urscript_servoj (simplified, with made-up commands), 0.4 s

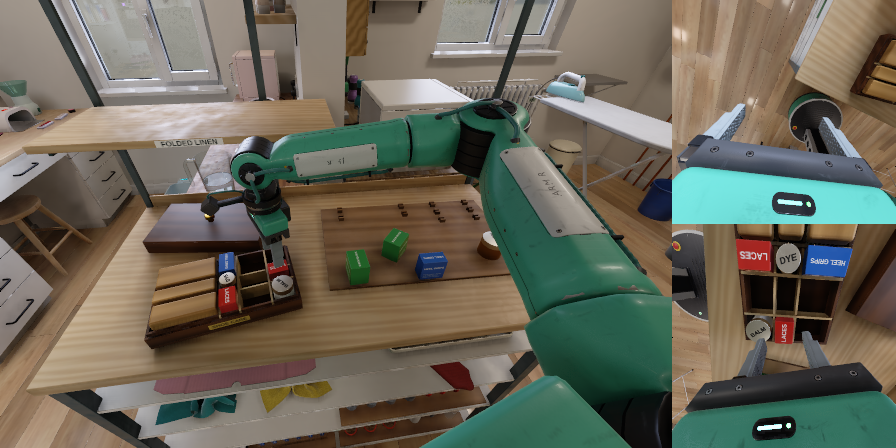R joints 102 27 -101 98 -80 82 -30, 578 -70 115, -1 1 -100, 99 16 -1, 53. L joints 139 68 -123 103 109 -98 32, 513 439 267, 0 0 -100, 0 -100 0, 110. Torso joints 619. Base. Head -23 39. Camera 134 -31 540, 71 -30 -63, -38 -92 0
right: servoj([1.7759, 0.4636, -1.7699, 1.7086, -1.3917, 1.4332, -0.5181])
right: rq_move(132)
left: servoj([2.4202, 1.1843, -2.1496, 1.8040, 1.9077, -1.7188, 0.5554])
left: rq_move(0)
set_torso([0.619])
set_base([0.000, 0.000, 0.0000])
set_head([-0.3948, 0.6823])

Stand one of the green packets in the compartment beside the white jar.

right: servoj([1.7933, 0.7004, -1.7889, 1.8137, -1.4129, 1.4613, -0.7822])
right: rq_move(121)
left: servoj([2.4210, 1.1844, -2.1493, 1.8027, 1.9075, -1.7202, 0.5541])
set_base([0.000, 0.000, -0.0003])
